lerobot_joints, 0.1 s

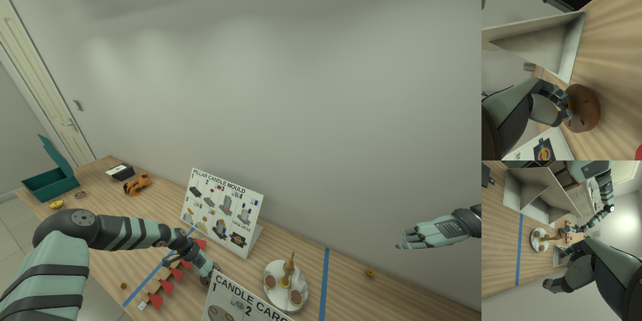R joints 159 54 1 78 39 -77 -172, 443 -436 321, 35 11 -93, -28 96 1, 33, tips 13 7 104, 13 71 105, 5 36 62, -9 34 55. L joints 104 35 29 94 2 -36 -157, 447 150 55, 29 -24 -93, 63 77 -1, 7, tips 13 -26 104, 21 -49 105, 4 -43 104, -8 -34 53. Torso joints 789. Base. Camera 146 7 746, 85 7 -51, 8 -100 0
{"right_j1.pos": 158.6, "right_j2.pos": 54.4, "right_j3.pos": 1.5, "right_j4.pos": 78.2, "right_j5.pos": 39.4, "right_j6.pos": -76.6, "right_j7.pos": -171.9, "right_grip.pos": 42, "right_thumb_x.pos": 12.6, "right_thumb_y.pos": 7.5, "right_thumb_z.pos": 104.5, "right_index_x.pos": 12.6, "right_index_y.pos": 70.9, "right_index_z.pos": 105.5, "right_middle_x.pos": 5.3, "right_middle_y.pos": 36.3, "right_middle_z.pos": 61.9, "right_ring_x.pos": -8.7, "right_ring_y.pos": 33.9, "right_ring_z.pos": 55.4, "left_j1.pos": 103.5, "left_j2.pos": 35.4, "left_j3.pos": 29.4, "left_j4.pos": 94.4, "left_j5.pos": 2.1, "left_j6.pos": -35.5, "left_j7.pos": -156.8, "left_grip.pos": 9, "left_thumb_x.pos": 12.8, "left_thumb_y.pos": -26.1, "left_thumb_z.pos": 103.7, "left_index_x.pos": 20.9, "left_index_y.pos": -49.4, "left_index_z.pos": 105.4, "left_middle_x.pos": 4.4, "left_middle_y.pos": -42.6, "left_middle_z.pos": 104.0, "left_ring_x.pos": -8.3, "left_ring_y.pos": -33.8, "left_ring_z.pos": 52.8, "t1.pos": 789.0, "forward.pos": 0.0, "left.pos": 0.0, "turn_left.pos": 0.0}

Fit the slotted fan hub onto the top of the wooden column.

{"right_j1.pos": 158.6, "right_j2.pos": 54.4, "right_j3.pos": 1.4, "right_j4.pos": 78.1, "right_j5.pos": 39.4, "right_j6.pos": -76.7, "right_j7.pos": -171.9, "right_grip.pos": 42, "right_thumb_x.pos": 12.7, "right_thumb_y.pos": 6.8, "right_thumb_z.pos": 104.5, "right_index_x.pos": 12.5, "right_index_y.pos": 71.4, "right_index_z.pos": 105.5, "right_middle_x.pos": 5.3, "right_middle_y.pos": 36.2, "right_middle_z.pos": 61.6, "right_ring_x.pos": -8.0, "right_ring_y.pos": 34.3, "right_ring_z.pos": 54.8, "left_j1.pos": 110.3, "left_j2.pos": 31.8, "left_j3.pos": 31.3, "left_j4.pos": 97.7, "left_j5.pos": 5.5, "left_j6.pos": -37.5, "left_j7.pos": -151.2, "left_grip.pos": 0, "left_thumb_x.pos": 13.7, "left_thumb_y.pos": -34.6, "left_thumb_z.pos": 101.2, "left_index_x.pos": 19.1, "left_index_y.pos": -42.1, "left_index_z.pos": 102.9, "left_middle_x.pos": 5.0, "left_middle_y.pos": -40.9, "left_middle_z.pos": 102.8, "left_ring_x.pos": -8.3, "left_ring_y.pos": -33.8, "left_ring_z.pos": 51.2, "t1.pos": 789.2, "forward.pos": -0.1, "left.pos": 0.0, "turn_left.pos": 0.0}
